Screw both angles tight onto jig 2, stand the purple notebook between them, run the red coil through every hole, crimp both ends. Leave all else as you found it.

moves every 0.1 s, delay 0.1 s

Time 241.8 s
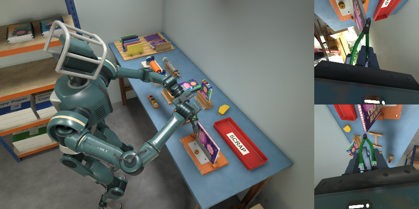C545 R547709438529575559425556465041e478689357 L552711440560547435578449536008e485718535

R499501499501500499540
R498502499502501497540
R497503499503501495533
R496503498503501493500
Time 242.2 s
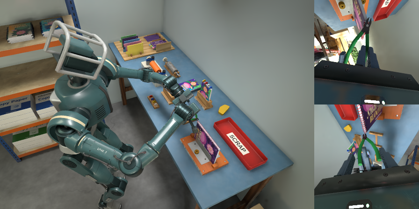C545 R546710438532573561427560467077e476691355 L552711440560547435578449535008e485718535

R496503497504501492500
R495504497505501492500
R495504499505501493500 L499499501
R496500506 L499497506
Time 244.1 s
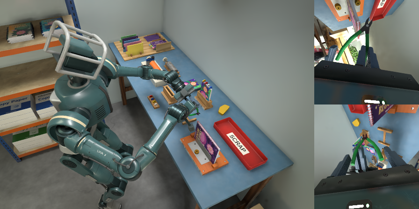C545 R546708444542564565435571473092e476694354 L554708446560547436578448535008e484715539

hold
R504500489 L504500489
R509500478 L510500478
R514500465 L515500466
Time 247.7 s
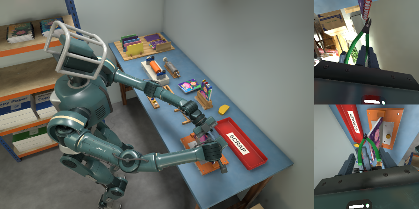C545 R568711390533573560427560466074e476687354 L573711391561546435578448536008e495704484

R495504498504501492500
R495504498505501492500
R495503498505501493500 L499499500
R494498498 L497495500
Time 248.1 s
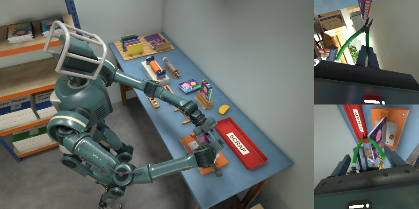C545 R566712389541565564434570472092e470694345 L573711391561546436578448536008e495704484

R493492501 L495491501
R498491508 L498490508
R505494514 L505493514
R509497517 L509497517
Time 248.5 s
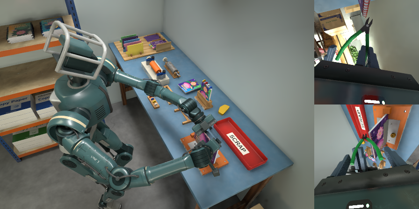C545 R565709392542564565435571472092e470693345 L573708394561547436578448536008e496704487

R509498515 L509498516
R505499509500500499500 L505499510
R502499503 L502499503
hold
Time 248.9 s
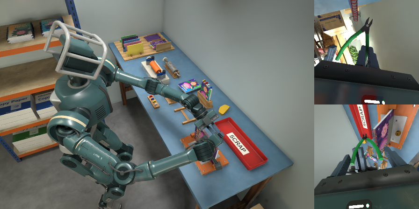C545 R567709396542564564435571472092e472692348 L576708398561547436578448536008e496704489

R500500500
R499500500 L499500499
R496501495 L496500494
R493501488500499501500 L493501489500499500500
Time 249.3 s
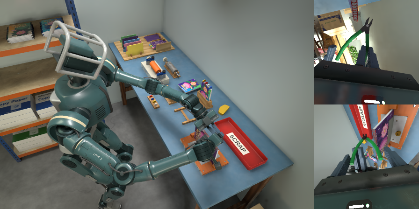C545 R567709395542564564435571472092e472693347 L575708397561547436578448536008e496704489

R491501484 L490501485
R490501484 L489500484500499501500
R490501485500499500500 L490500485
R491501486 L492501487500499500500
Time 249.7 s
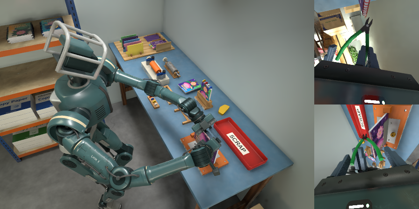C545 R563709388541564565435571472092e468694343 L571708391561547436578449537008e495704485

R496503493 L497504492
R501506499 L502506499
R505507503 L504507503
R505507503 L504506503
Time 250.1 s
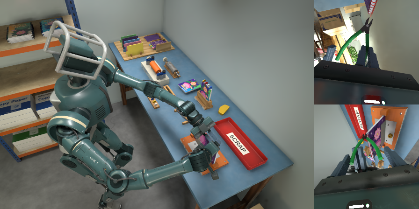C545 R563711387541564565435571471092e468695342 L571710390562547437577448537008e495705483

hold
L501501501
hold
hold
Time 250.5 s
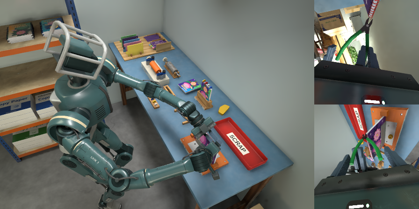C545 R563712387541564565435571471092e468695343 L571711390562547437577448537008e495705483

hold
R502500500 L501500500
R503500501501500500500 L502500501
R503500502 L503500502
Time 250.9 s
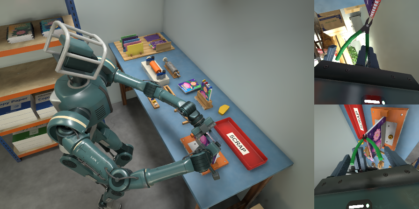C545 R564712387541564566435571472092e469695343 L572711390562547437577448537008e495705483

R503500502500500501460 L503500502
R504498502499499503460 L502499501499500500500
R504497502497499505460
R504497502496499507460
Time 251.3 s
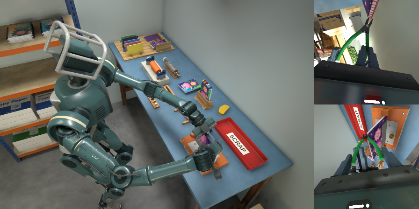C545 R565711388538566565433568470070e472692347 L573711391562547437577449538008e495705484

R504497502495499508490
R505498503495499508490 L500498500
R505498503495499507490
R503497502497499504460
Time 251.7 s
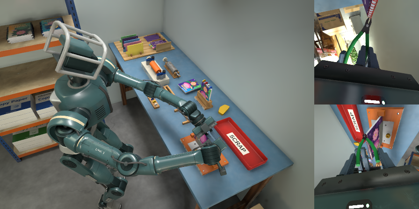C545 R567710389529574561426558465050e478684357 L573711391562546436577449538008e495705484

R501498501499499502540
R500500499500500500540
R499501499501501499540
R498502498502501497540
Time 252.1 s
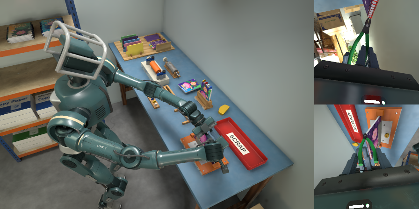C545 R567710389528575560426557464059e478683358 L573711391562546436577449538008e495705484

R497502499503501495532
R496503498504501493500
R495504498504501493500
R495504497505501493500
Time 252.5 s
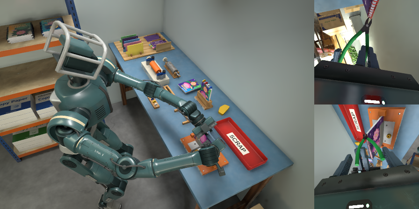C545 R566711388535569563431565468091e473690349 L573711391562546436577449538008e495705484

R495503498505501493500 L499499500
R494498497503501495500 L497495498e502495501
R493493498501500498500 L495491498
R498491505 L499491506
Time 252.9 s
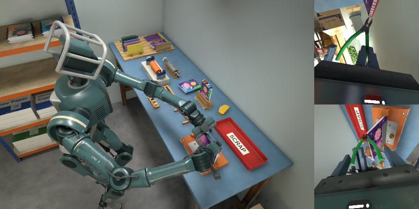C545 R563710387541563566435571472091e469694343 L571709390562546436577449538008e495703484

R505493514 L504494515
R509496519 L509496519
R509498519 L509497518
R505499511 L505498511
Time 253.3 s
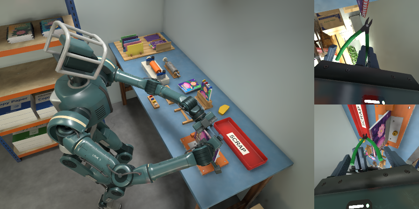C545 R566708394540563566435571472091e472692347 L574707397562546436577449538008e496704489

hold
hold
R500500500
hold
hold
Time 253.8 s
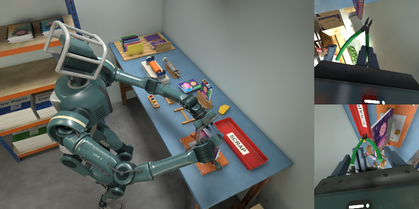C545 R567708395540563566435571472091e472692348 L574707398562546436577449538008e496704490

R493492495 L500500500
R485483489500500500460 L500499500
R476477483500500500460 L500495500
R468479480497499498460 L500490500
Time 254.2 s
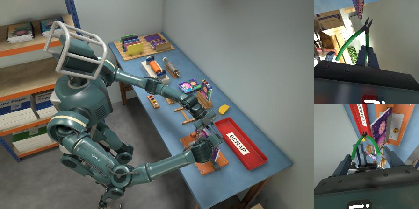C545 R562702391541563566435571472078e469691343 L574706397561546436577448537008e496703489

R460494477485494488461 L503488503500498501500
R457507477473488478500 L500488500
R453516477466484475500 L499492500
R450518477464483477500
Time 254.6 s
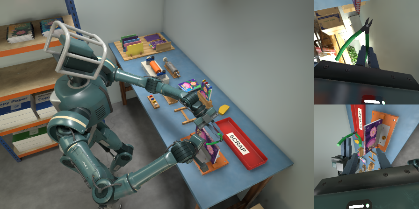C545 R544703381550570550460570441041e452692327 L574702398562547437577449538008e497701489

R448519477463482480500
R448519476462482483500 L500500500
R449519476462482486500
R452518477463482488500
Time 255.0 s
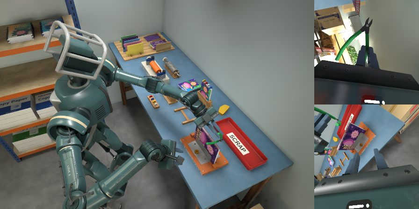C545 R522710371560576524496533406039e431690316 L574702398562547437577449538008e497701489

R461514481469485492500
R472509487478490496500
R486505493489495499500
R496502498496498500500
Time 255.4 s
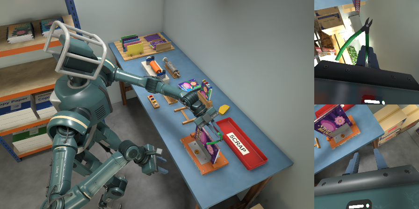C545 R510714365564576509513500401039e418688313 L574702398562547437577449538008e497701489

hold
hold
B501501500
B507504500
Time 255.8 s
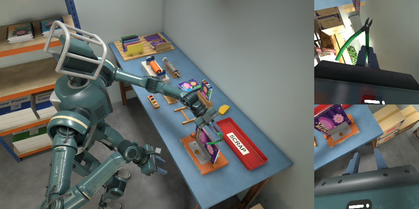C545 R510714365564577508513500401039e419688313 L575702398562547437577449538008e497701489

B518511500
B531518500
B542524499
B550529499
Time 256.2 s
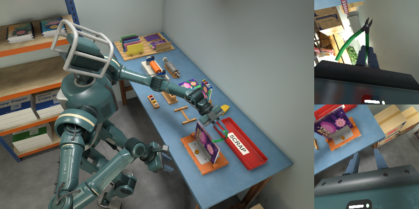C545 R522714370564577508513500401039e431688318 L586702403562547437577449538008e509701494

B553531499
B553531500
B549528500
R499500499 B541524499
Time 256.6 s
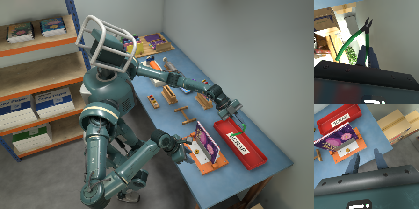C545 R546714380564577508513500401039e454688328 L610702413562547437577449538008e533701504

B530518499
B518511500
hold
hold
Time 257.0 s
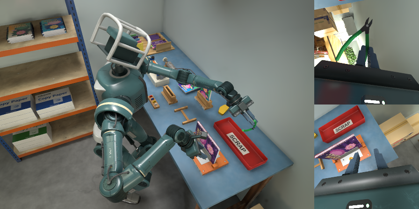C545 R556714384563577508513500401039e464688332 L620702417562547437577449538008e543701508

hold
hold
hold
hold
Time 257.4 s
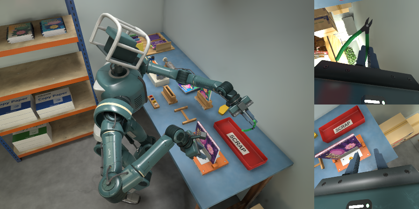C545 R555714384564577508513500401039e463688332 L619702416562547437577449538008e542701508

hold
L486502502504502499500
L471505504509504498500
L455507506514506497500
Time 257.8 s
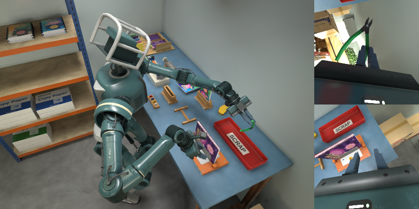C545 R555714384564577508513500401039e463688332 L614703417561550438577446532008e542702511

L444509508517507497500
L438511512519509497500
L439512519519509498500e502498523
L447511533518507502500
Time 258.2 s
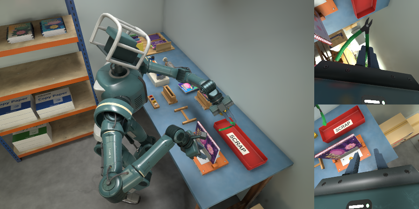C545 R555714384564577508513500401039e463688332 L589707422557562445577437509008e543704520

L456510546516504505500
L468509556513502508500
L478508562510499509500
L484507565509498509500
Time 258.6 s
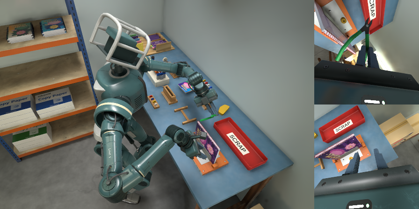C545 R555714384564577508513500401039e463688332 L575711444549576457583444495008e542704535

L485507565509498508500
L485507565508498508500e486495546
L485506565508497509500
L485506566508497509500
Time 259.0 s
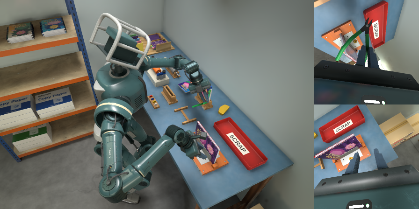C545 R555714384564577508513500401039e463688332 L569714471541585467589454492008e536703555

L485506566509498508500
L485506566509498508500
L485506566509497508500
L487507566509497508500
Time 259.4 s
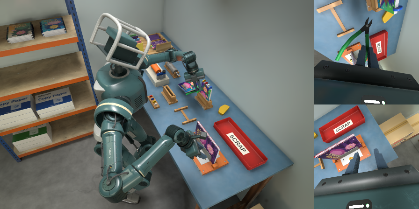C545 R555714384564577508513500401039e463688332 L563717499532593480593466490008e524701573

L490510566508497509500
L495513565508495509500
L499517564508492508500
L504521563508490508500
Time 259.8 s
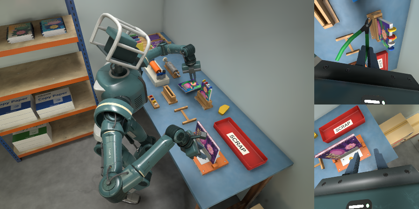C545 R555714384564577508513500401039e463688332 L560722526521597492597478494008e509697587

L507523561507490508500
L509525560507490508500
L510525560508490507500
L511525560508489506500
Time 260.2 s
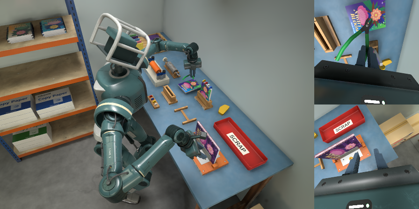C545 R555714384564577508513500401039e463688332 L564733552510599505599490507008e500695593

L511525559508489506500
L510525559509490506500
L510525559509490506500
L510525559509490505500
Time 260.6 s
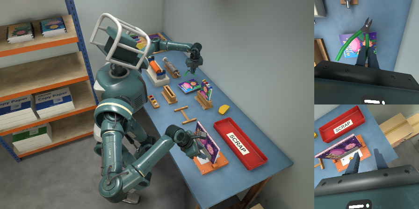C545 R555714384564577508513500401039e463688332 L568743577499598517598497521008e498696593

L511525559509490505500e509504495
L511525559510490505500
L511524556510490504500
L509525546509492504500
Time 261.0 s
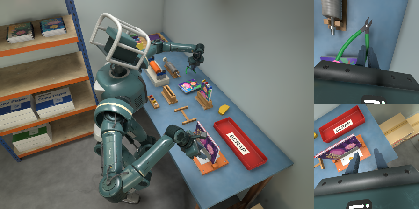C545 R555714384564577508513500401039e463688332 L572754602488595529594501535008e503699590

L507526535508494503500
L505527520506497502500
L503526508503499501500
L502517501
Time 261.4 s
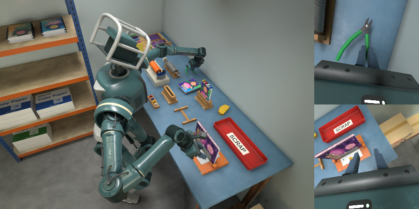C545 R555714384564577508513500401039e463688332 L574765612482592536591502541008e509704585

L501506499501500500500
hold
hold
hold
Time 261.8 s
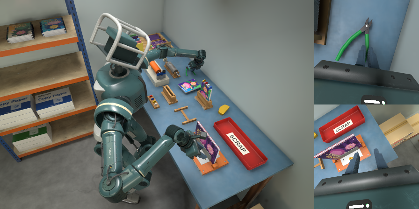C545 R555714384564577508513500401039e463688332 L574767612482591537591501541008e509704585

hold
hold
L500500499
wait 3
L499501500
L499503500
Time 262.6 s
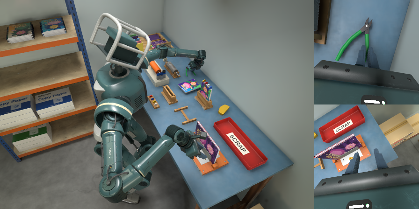C545 R555714384564577508513500401039e463688332 L574767612482591537591501541008e509704585

L500504500
L500505500
L500506500
L500506500
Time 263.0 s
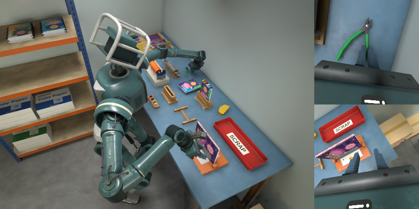C545 R555714384564577508513500401039e463688332 L574769612482591537591501541008e510705585

L501505500
L500500500
hold
hold
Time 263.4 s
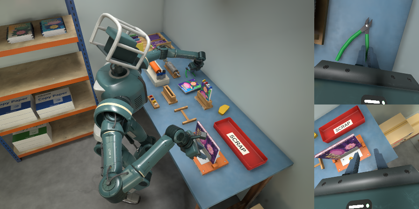C545 R555714384564577508513500401039e463688332 L574769612482591537591501541008e510705585

hold
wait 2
L500500499500500500512
hold
hold
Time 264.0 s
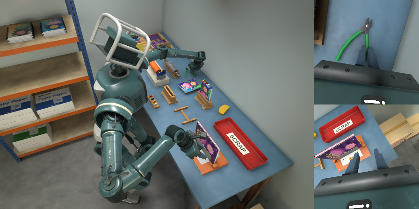C545 R555714384564577508513500401039e463688332 L574769612482591537591501541014e510705585

hold
L500499500
L500489500
L500477500499500500540
